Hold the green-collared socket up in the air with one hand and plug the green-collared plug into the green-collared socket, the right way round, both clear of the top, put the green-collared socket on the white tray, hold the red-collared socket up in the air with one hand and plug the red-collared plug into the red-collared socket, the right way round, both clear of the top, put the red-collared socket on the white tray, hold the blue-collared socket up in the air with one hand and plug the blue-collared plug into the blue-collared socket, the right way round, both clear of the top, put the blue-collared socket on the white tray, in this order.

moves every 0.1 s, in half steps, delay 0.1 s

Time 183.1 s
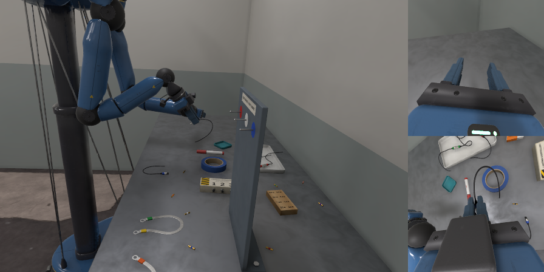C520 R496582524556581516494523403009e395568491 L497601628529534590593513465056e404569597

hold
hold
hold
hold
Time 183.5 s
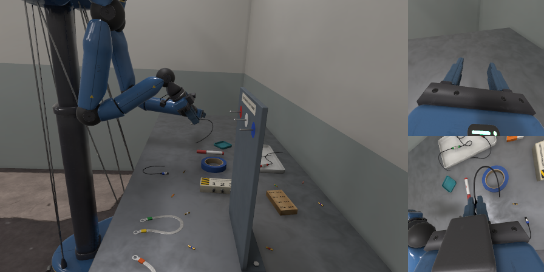C520 R496582524556581516494523403009e395568491 L497601628529534590593513465056e404569597

hold
hold
hold
B500501497
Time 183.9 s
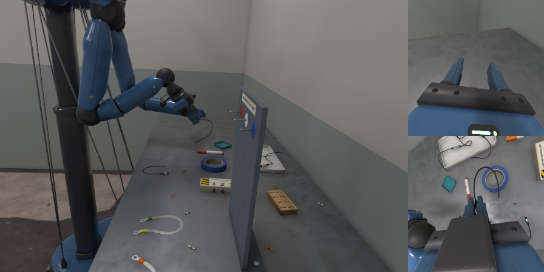C520 R496582524556581516494523403009e395568491 L497601628529534590593513465056e404569597

B499502491
B498503484
B498504477
B498505469
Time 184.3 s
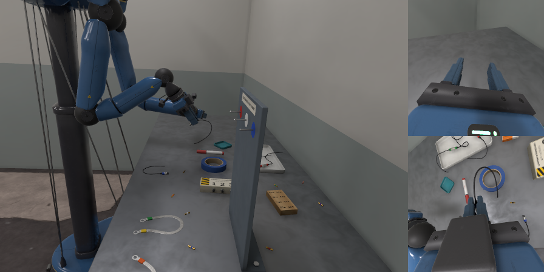C520 R494582519557581513489523403009e391568492 L500601624533534588591513461056e406569597

B497507462
B496508456
B496509450
B496510444
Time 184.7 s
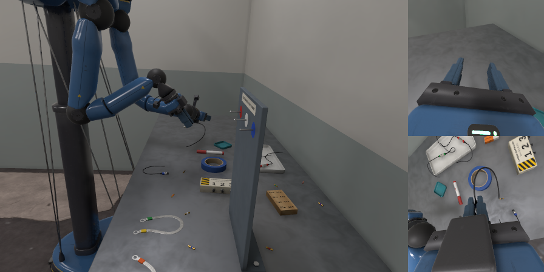C520 R488582507558581506476523406009e382568494 L508601610545534583585513449056e410569596

B495512439
B495513434
B495513430
B494513427
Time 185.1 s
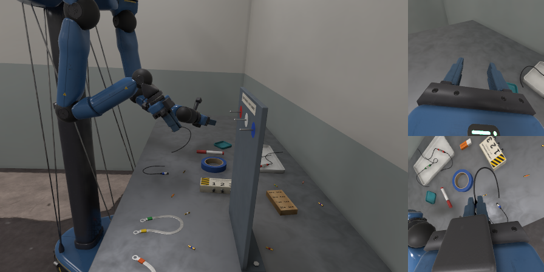C520 R475582492558581494458523412009e368568500 L515600588561533572573513433056e417569594

B494514423
B494515421
B494515420
B494515419
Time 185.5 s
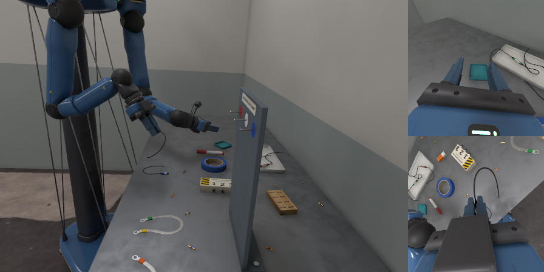C520 R455582477555581480438523425009e353568510 L517600561576533555555513417056e423569590

B494516418
B494516418
B494515419
B494514421
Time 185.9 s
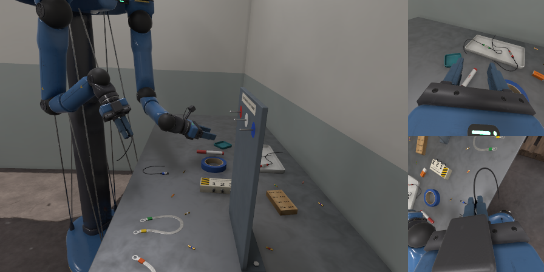C520 R431582467548581467421523443009e342568524 L513601532588534534532513406056e429569584

B494514425
B495514427
B495513431
B495512435
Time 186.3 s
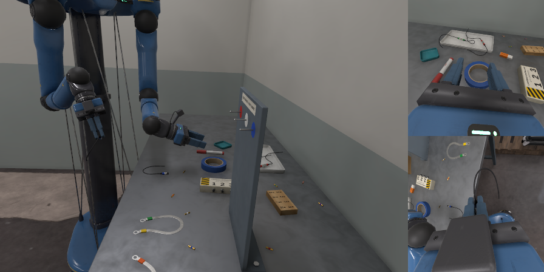C520 R409582463539581457410523462009e334568539 L503600508593533514510513401056e433569578

B495511440
B496510445
B496509451
B496508457
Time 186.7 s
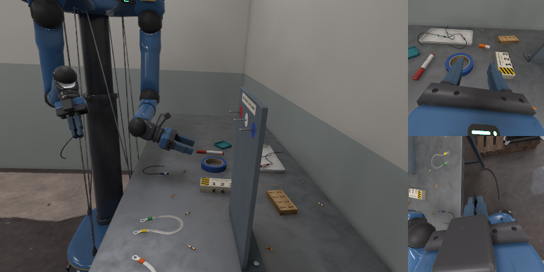C520 R391582463531581451405523478009e331568552 L491600492594533497493513401056e435569572

B497507463
B498505470
B498504477
B498503484
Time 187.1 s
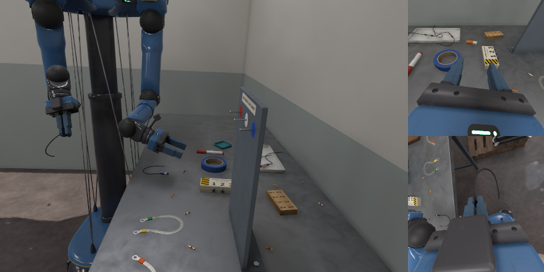C520 R381582465526581448404523488009e330568559 L484601484593534488483513402056e436569569

B499502492
hold
hold
hold
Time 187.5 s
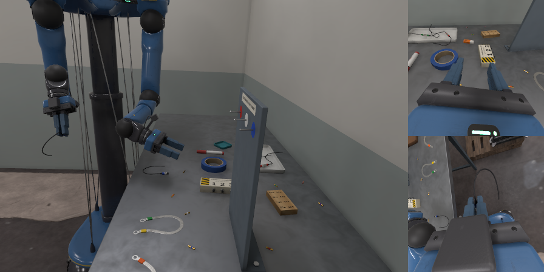C520 R380582466526581448403523489009e330568560 L483600483593534487482513402056e436569569

hold
hold
L493512504498494504500
L486530511494486509500
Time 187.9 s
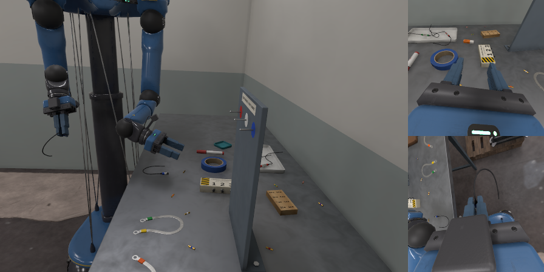C520 R380582465526581448403523489009e330568560 L483602483593534488483512402056e436568568

L475548521489476516500
L466562529487468520500
L463560531489468519500
L466546529493472514500
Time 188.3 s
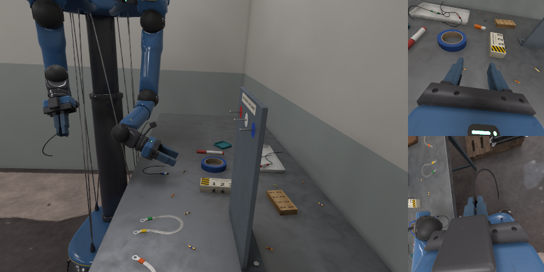C520 R380582465526581448403523489009e330568560 L476614489589546504503502400056e434567563

L475530523494478509500
L485518514496486505500
L493508507499494503500
L498502501501498502500
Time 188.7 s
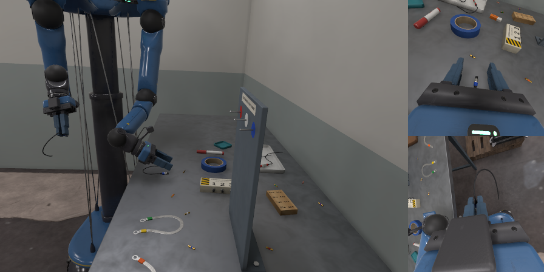C520 R380582465526581448403523489009e330568560 L472618492586550513515500401056e433566560

hold
hold
hold
L487502491500504500472
L476506485498506501500
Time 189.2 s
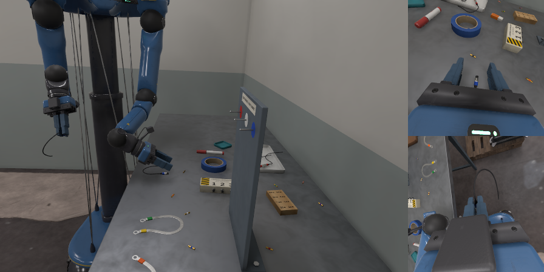C520 R380582465526581448403523489009e330568560 L472619492586550513515500401056e433566560

L477512484498506501500
L486518490500504500500
L492522495
L497524499
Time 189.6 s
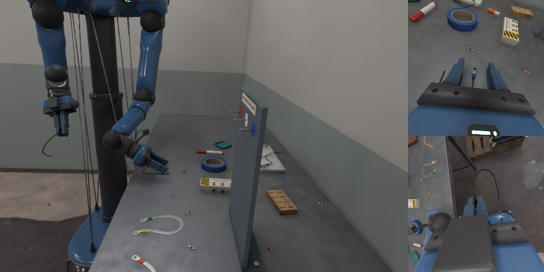C520 R380582465526581448403523489009e330568560 L468622489586550510511500401037e432565557

L500522500
L500516500
hold
hold
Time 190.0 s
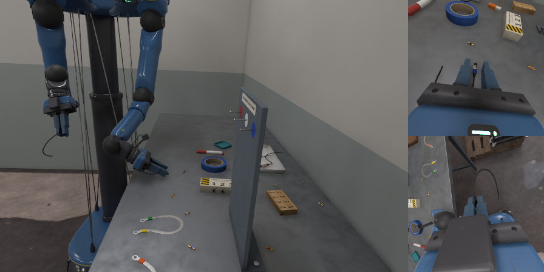C520 R380582465526581448403523489009e330568560 L467626489586550510511500401028e431564555

L500500500500502500472
hold
hold
hold
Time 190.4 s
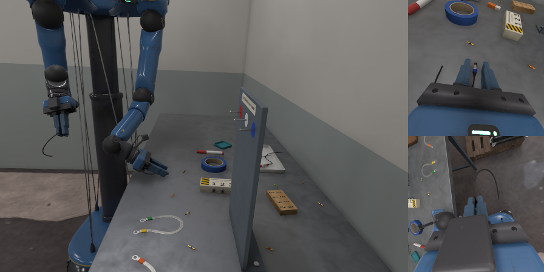C520 R380582465526581448403523489009e330568560 L467626489586550509510500401028e431564556

hold
hold
hold
hold
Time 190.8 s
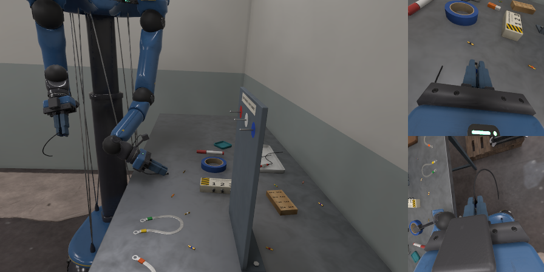C520 R380582465526581448403523489009e330568560 L467626489586550509510500401009e431564556

R507498496498506497500 L501484497498498501500
R516494492495512492500 L501466497495494503500
R531490485491518487500 L503450498480478513500
R541488478489522479500 L503442498465462523500
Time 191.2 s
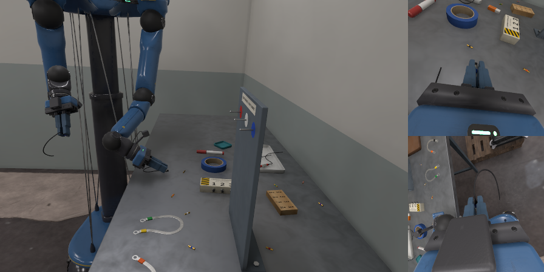C520 R384581463525578443404529496009e329568558 L468619488583555511518493402009e432565557

R550486477488522474500 L502454496455450529500
R554486480488522474500 L500472493449442531500
R556484480487518473500 L496484486450436533500
R556486480489514472500 L493488481451434534500
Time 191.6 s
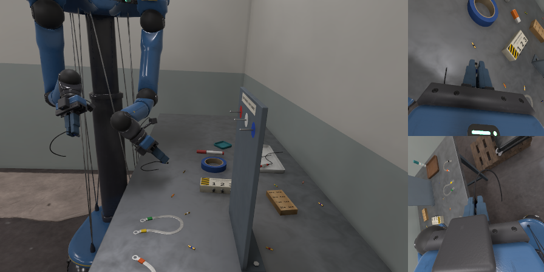C520 R395578458529566431412547508009e328569554 L467612487560578517561469427009e436565556

R557488482490512473500 L491486479454432532500
R561488484490510473500 L490486478458430534500
R562490486492508472500 L490486473461428535500
R562492486493504474500 L492486472466426536500
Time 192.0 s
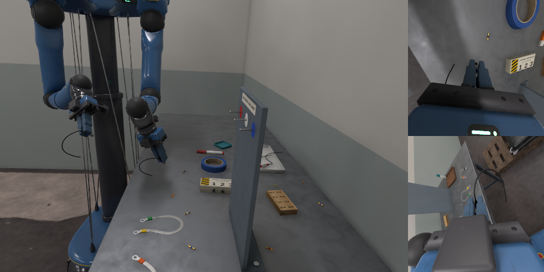C520 R409575455536554424425565511009e331569549 L465609481528595512595474481009e441564553

R563492488494502476500 L492486472472426537500
R563494488496502476500 L492486472476424540500
R561496487496500476500 L493482474481424541500
R562498486496498479500 L495480474485424543500
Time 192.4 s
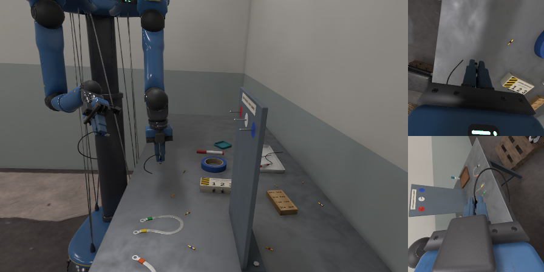C520 R423574451544544422439578509009e336570544 L463606475495600501592505540009e447562551

R563498488497498481500 L497478473490424547500
R563498488499498479500 L498474475495426548500
R562500486498496482500 L504468476499426550500
R563500488498496482500 L506466477503428553500
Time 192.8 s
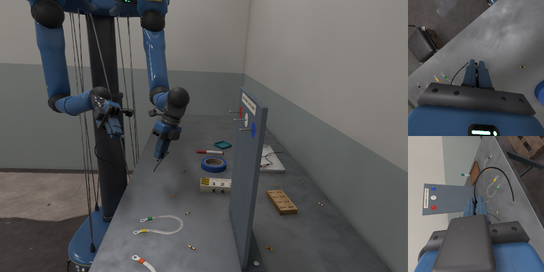C520 R437574448551535422451587507009e343570539 L463600470463592484548533581009e454561551

R564500492500496481500 L509462477507432555500
R563500495501496483500 L515458479511434557500
R564498499501494483500 L521454481513436561500
R564498504501494483500 L528450484514440562500
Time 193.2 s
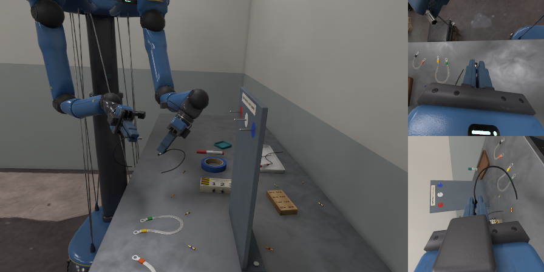C520 R452574447558528424463593506009e351570534 L467591465440572465485533593009e460560552

R563498509500494486500 L535448487515444564500
R561500513501494487500 L538446489518448565500
R551500517502494492500 L536452493516458558500
R541500519501496494500 L533460495513466549500
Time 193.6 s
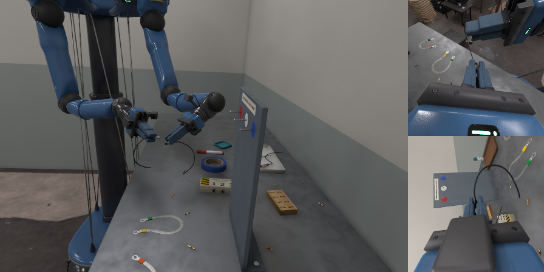C520 R465574449564523426472596505009e358568531 L475579462429545447441503581009e465560555

R525502517501498494500 L525470498508478535500
R513500513 L516482499504488521500
R506500506 L507492500502494511500
hold
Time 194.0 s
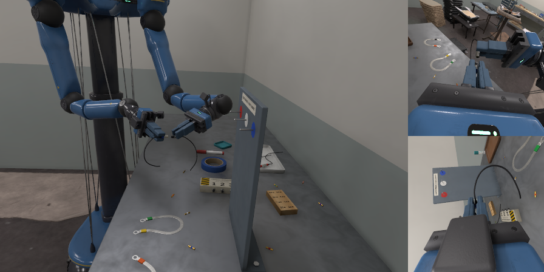C520 R469575452565521427474596505009e360568531 L479575462428534440433487573009e467560556

hold
hold
hold
hold
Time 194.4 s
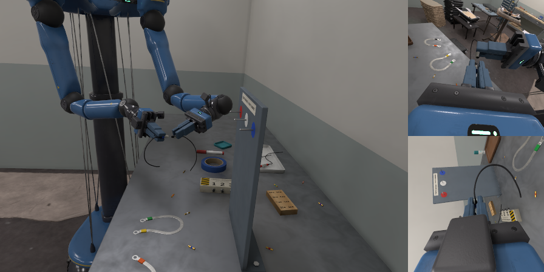C520 R469575452565521427474596505009e360568530 L479575462428534440433487573009e467560556

L498498501
R497498499 L497498499
hold
hold
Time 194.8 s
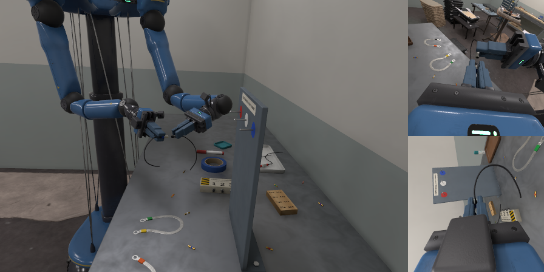C520 R469575451565522427474596505009e360568531 L479575462428534440433487573009e467560556

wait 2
R504502502509502511500
R508504505520504523500
R510504508523506525500
R509504511522506524500
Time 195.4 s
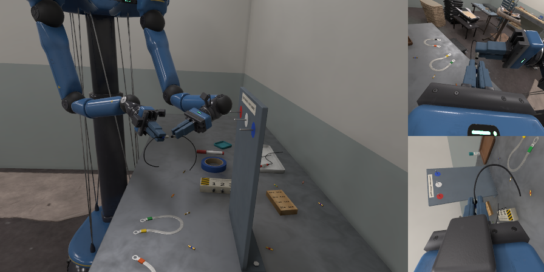C520 R470575452560535428464592515009e365567529 L478575462428534440433487573009e467560556

R508502509514502515500
R505500504
R502500503 L498498501
R502498503
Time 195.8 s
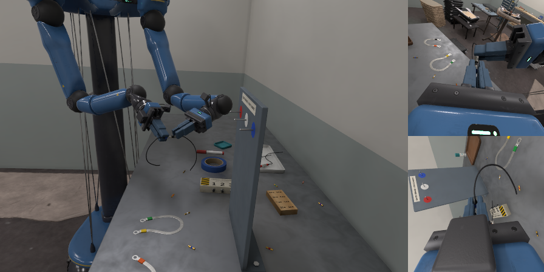C520 R471576453555546431456587523009e368565527 L479575462428534440433487573009e467560556

R502500503
R504500502
R502500503
L500498500500500500500
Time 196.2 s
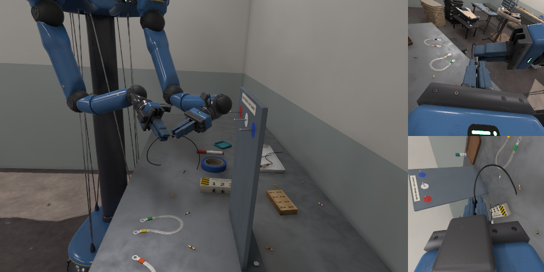C520 R472576454555546431457587523009e368565528 L479575462428535440433487573009e467560556

R499500503
R499500503
R502502503
hold
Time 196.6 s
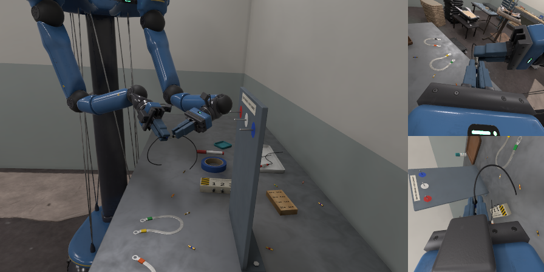C520 R472576454555546430457587523009e368565528 L479575462428535440433487573009e467560556

R505502504
R507502507
hold
L496498498
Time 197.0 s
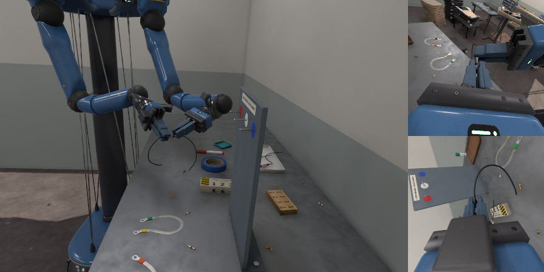C520 R473576455555546430457587523009e369565528 L479575462428535440433487573009e467560556

hold
hold
hold
R503500505
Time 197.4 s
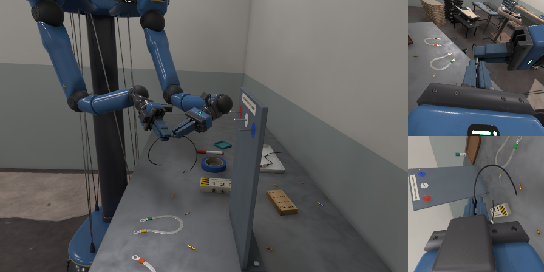C520 R473576455555546430457587523009e369565528 L479575462428535440433487573009e467560556

hold
hold
R506500506493498493500
R508500509486496485500
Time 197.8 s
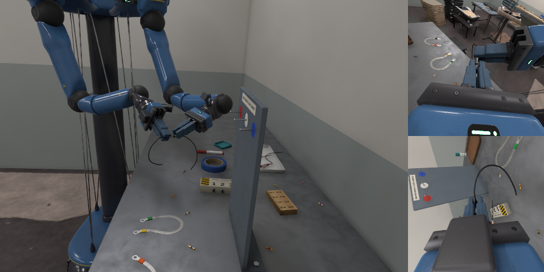C520 R473576455556543429458589521009e368566528 L479575462428535440433487573009e467560556

R509502511490494488500
R507502510499496498500
R507502507517502515500
R508504509530504528500
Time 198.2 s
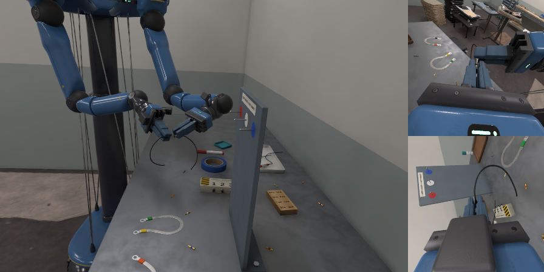C520 R474576456556543429459588521009e369565528 L479575462428535440433487573009e467560556

R509504511523502521500
R509504511
R508502509495496492500
R505498508486494485500
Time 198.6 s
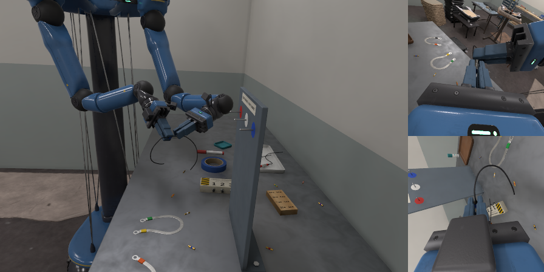C520 R475577456551552431453584528009e372564527 L480575463428536440433487573009e467560556

R498498504491494489500
R493498497
R491498494
R492498491
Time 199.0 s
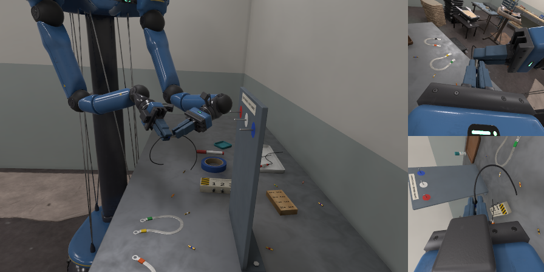C520 R473576455555546431457587524009e369565528 L478575462428535440433487573009e467560556

R493500493
hold
hold
hold
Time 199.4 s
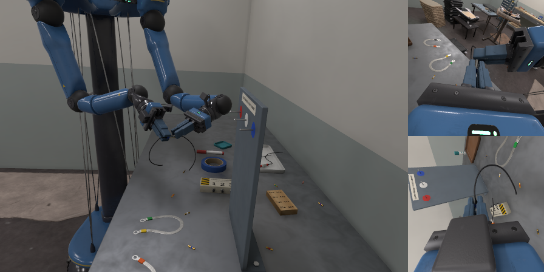C520 R473576455556547431457587524009e369565527 L478575461428534440433487573009e467560556

hold
R500500500500500500500
hold
hold
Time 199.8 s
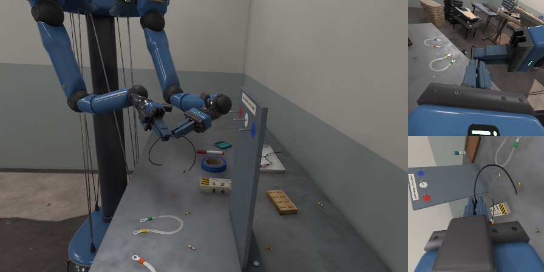C520 R473576455556547432457587524009e369565528 L478575462428534440433487573009e467560556

hold
R500498500500500500500
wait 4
R497500499500500500523
hold
hold
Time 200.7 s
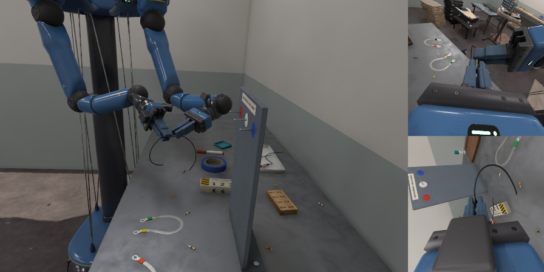C520 R473576455556547432457587524014e369565527 L478575462428535440433487573009e467560556

hold
hold
hold
R495496503
R486492504498502501500
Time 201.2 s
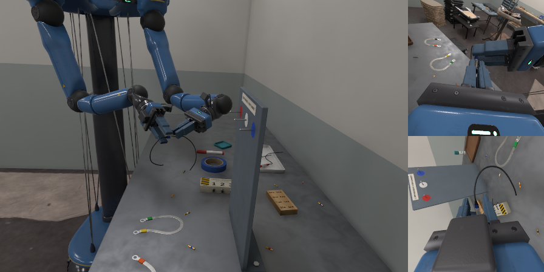C520 R473576455556547432457587524032e368565528 L479575462428535440433487573009e467560556

R476484511
R467478519
R463476524 L509494503499498498500
R467478523 L529488505501496497500
